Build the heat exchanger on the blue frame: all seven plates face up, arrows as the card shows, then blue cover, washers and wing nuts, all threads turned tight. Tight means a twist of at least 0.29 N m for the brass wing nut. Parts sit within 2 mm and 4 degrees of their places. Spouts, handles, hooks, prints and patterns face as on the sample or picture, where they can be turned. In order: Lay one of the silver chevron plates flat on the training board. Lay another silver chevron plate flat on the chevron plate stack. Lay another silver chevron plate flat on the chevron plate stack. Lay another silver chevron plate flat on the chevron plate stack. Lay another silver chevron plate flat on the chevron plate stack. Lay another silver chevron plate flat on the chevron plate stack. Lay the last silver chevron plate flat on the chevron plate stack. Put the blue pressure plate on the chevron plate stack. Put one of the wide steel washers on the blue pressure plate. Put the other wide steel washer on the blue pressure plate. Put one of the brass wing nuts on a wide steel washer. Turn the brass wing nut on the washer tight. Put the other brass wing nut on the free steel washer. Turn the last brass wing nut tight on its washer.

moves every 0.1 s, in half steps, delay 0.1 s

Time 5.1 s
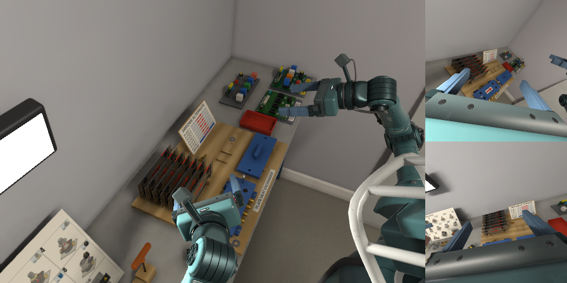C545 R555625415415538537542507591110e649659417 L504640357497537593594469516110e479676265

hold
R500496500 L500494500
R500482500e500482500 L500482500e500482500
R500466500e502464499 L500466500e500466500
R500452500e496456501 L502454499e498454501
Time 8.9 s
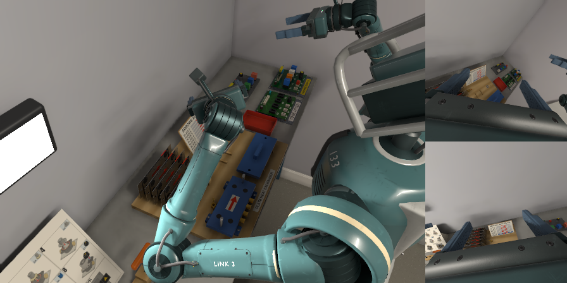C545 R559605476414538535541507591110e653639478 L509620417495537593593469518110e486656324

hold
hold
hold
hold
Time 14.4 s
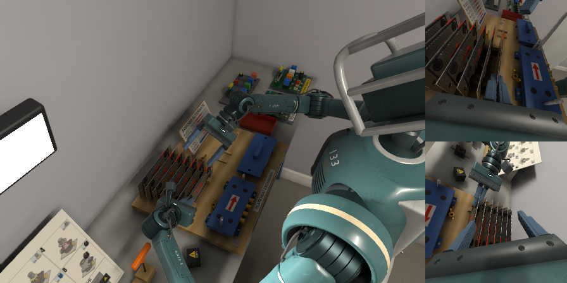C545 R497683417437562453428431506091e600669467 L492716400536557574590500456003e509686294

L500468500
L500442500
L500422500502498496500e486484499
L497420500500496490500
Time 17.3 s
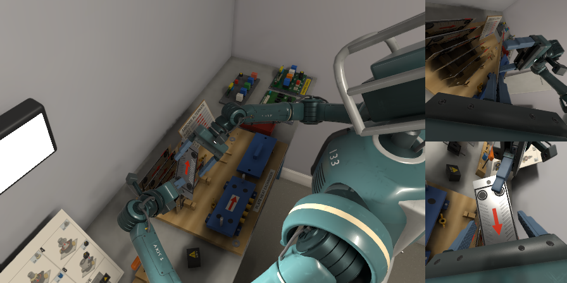C545 R490689412436561453429430506091e595672462 L487689398546541578569428497003e503679293

R500500500500500500460
R500500500500500500460
R500500500500500500460
R500500500501500502460
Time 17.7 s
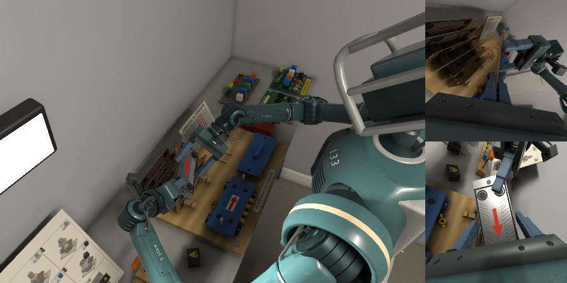C545 R490689412436561453429430506077e595672462 L487689398546541578569428497003e503679293

R500500500501500502490
R500500500500500500490
R500500500500500500490
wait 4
L500498500499500498510
L500498500499500498507
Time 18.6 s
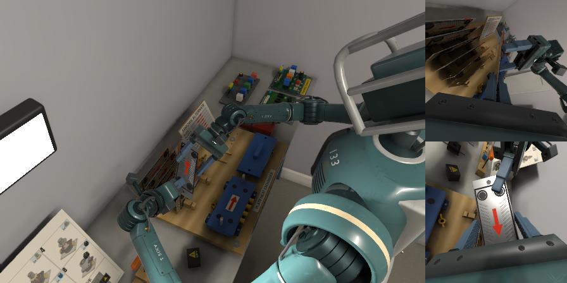C545 R490689412435561453429430506076e595672462 L487689398546541579570428497003e503679293

hold
L500502500
L489492480
L470472444
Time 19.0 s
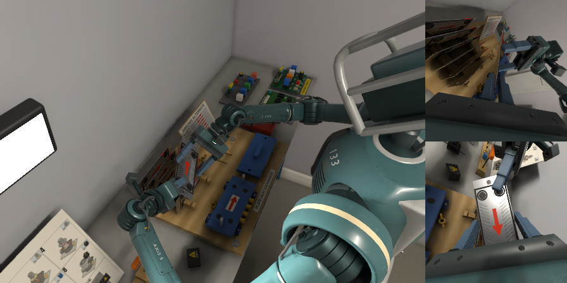C545 R490690412435561454429430506076e595672462 L486688398546542578569428497010e502679294

R513500497498504494500 L463468432503500503500e500480462
R536504491495510481500 L470482447502504509500
R557508487493514472500 L483504470503508516500
R564508487492514468500 L490520485507512525500
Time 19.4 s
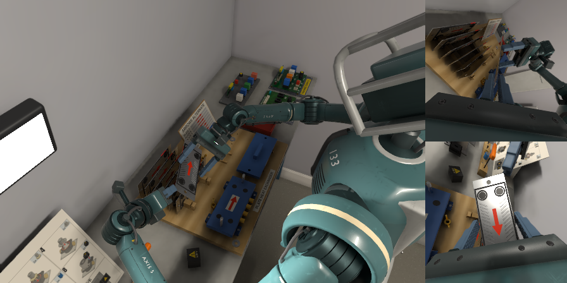C545 R493690411438564455425435510076e596672463 L480684386546542578571430496010e502676287

R564510484492514465500 L494532492508516529500
R566510483491516464500 L496538495508516532500
R564516484491516464500 L497540500508516535500
R562520481491516466500 L498540501509516536500
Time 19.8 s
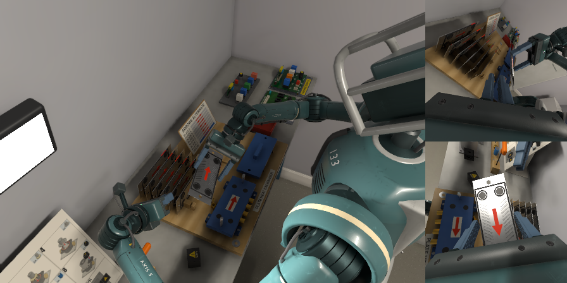C545 R507692408451576457413456523076e599671465 L478689384545547576583447484010e503676287

R558526479491516466500 L498538504508518535500
R554534477492516465500 L502538509509518534500
R548540477492514465500 L505538519509516534500
R544542478492514468500 L507540525508516535500
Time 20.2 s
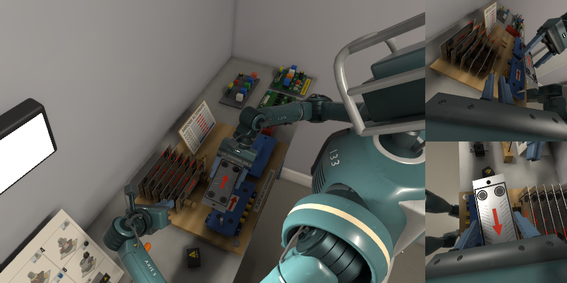C545 R520698403466584457409482536076e600673465 L478698385541553574591471470010e504678288

R530536483494510477500 L509536524508516532500
R514526491497506490500 L508530522507512528500
R503514497 L505522516504508520500
R500504500500500500500
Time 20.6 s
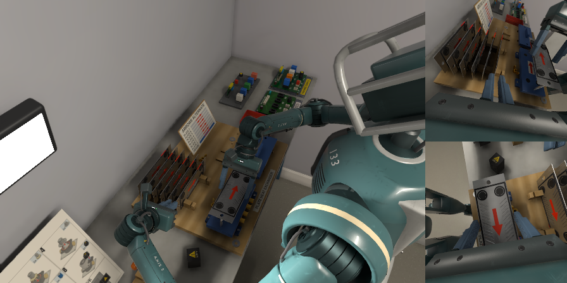C545 R526706400477586455410499544076e601676463 L480706390536558573591495458010e505681291

hold
R500498500 L499500498500500500500
hold
hold
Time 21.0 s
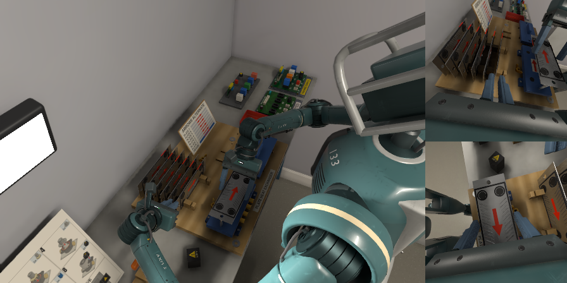C545 R526707400477587455410499544076e601676463 L480707391535559573590499457010e505681291

R500502500 L503506507
R500506500502498499500 L509516518
R500514500 L515526531
R498520501 L518532542
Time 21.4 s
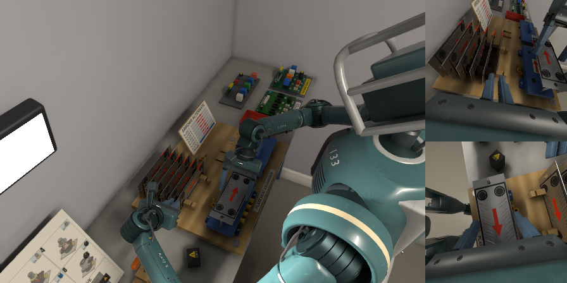C545 R526708400478587456410499543076e601676462 L481709393535559573590499457010e506682292

R500524500 L521534545
R500522500 L520532540
R501512502 L513520526
L503508510
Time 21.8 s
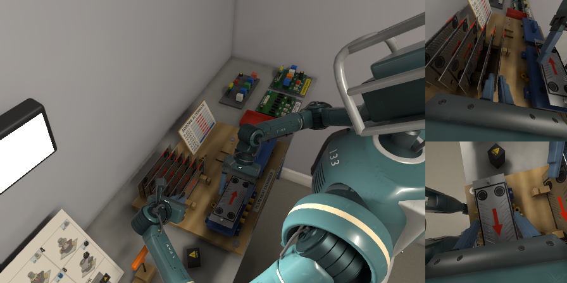C545 R526713400478587456410499543076e602677462 L486716402536559573590499457010e507686299

hold
L500500500
L500500500500500500490
hold
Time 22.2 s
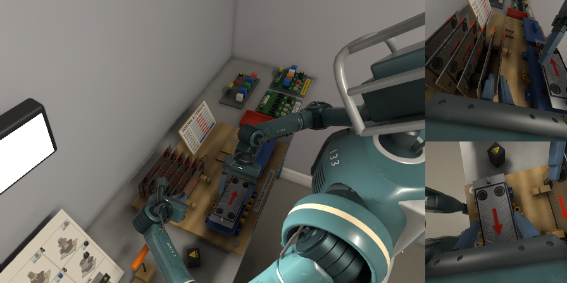C545 R526713400478587456410499543076e602678462 L486717403535559573590499457010e507687300

hold
hold
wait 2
R500508500
R499516498
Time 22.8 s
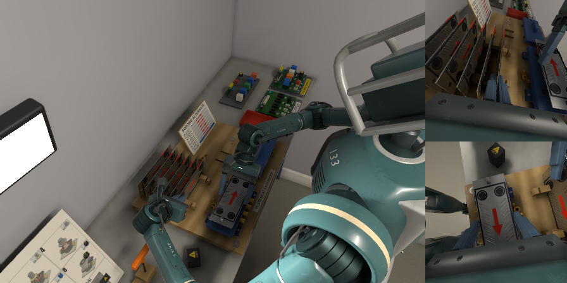C545 R526713400478587456410499543076e602678462 L486717403535559573590499457003e507687300

R499524498
R500528500
R500522500
R500512500
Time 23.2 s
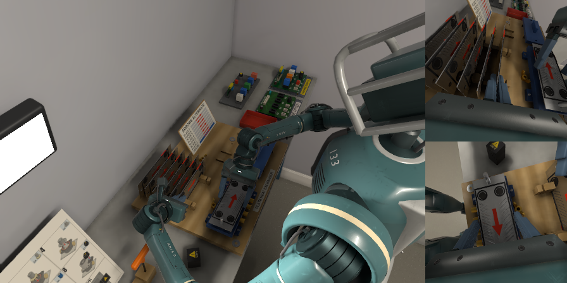C545 R526718400478587456410499543076e603679461 L486717403535559573590499457003e507687300

hold
R500502500500500500515
R500500500
hold
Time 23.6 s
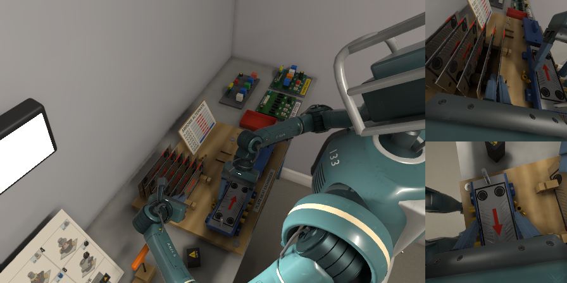C545 R526720400478587456410499543081e603680460 L486717403535559573590499457003e507687300

hold
R501494502
R500466500
R498440501497502500500 L500496500
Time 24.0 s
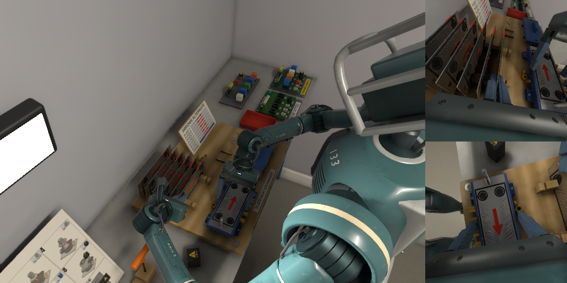C545 R526719400478587456410499543091e603680460 L486717403535559573590499457003e507687300

R491444508493512498500 L500486500
R483464514487524497500 L500468500
R477474519485532497500 L500438500e490490498
R475474520482534497500 L501416502504500499500
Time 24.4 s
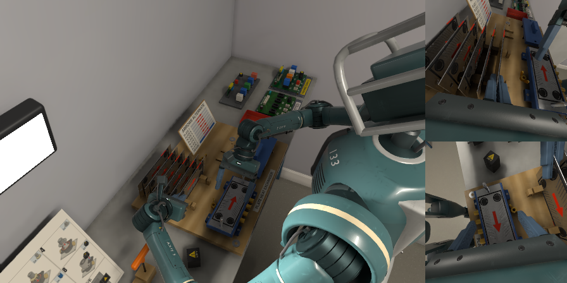C545 R524709401475585454414502551091e603677462 L486714403535560572590499457003e506686300

R475474520481536495500 L501412502505496496500
R475474520481536495500 L502422499502490493500
R475474523483534495500e507508497 L502444499503482487500
R475474523483534495500 L502468499503476482500
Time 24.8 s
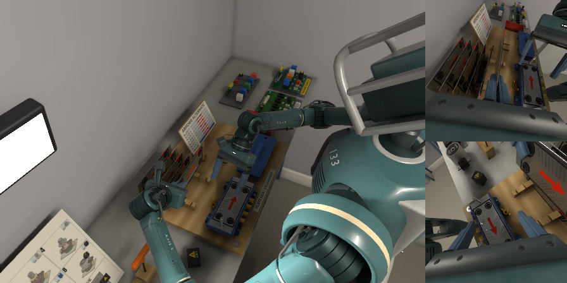C545 R519703406465579450431514571091e605678463 L486697403534558574592498460003e503682298

R475474520482534497500 L502484499504470479500
R475472520482534497500 L502488499504468479500
R476472522483534495500 L503490500504468479500
R475472523483534495500 L502490499502468477500
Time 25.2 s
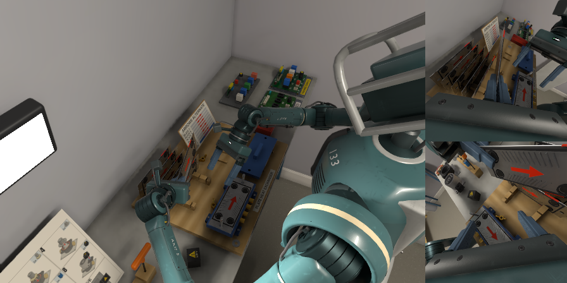C545 R513697411455574450451526583091e606679462 L486692402525553581597485481003e506683294

R475474523483536495500 L500490497504468476500
R475474523482536497500 L500492497505468478500
R476474522482534497500 L502492499504468479500
R475474523483534495500 L502490499504470479500e523516494
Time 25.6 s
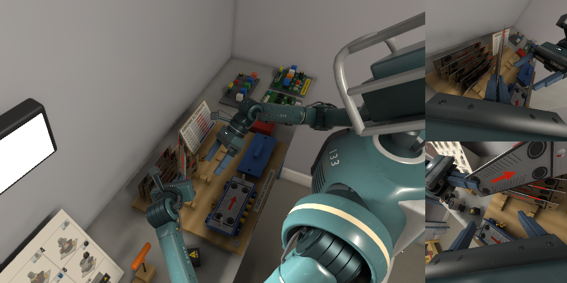C545 R508691416444569454475539589091e606679462 L486690402512548587595469504003e510685289

R474474521483534495500 L502490499505470478500
R474476519483534498500 L500492497505468478500
R472480513482536497500 L502492496504468479500
R471482506483536495500 L502492496504468479500
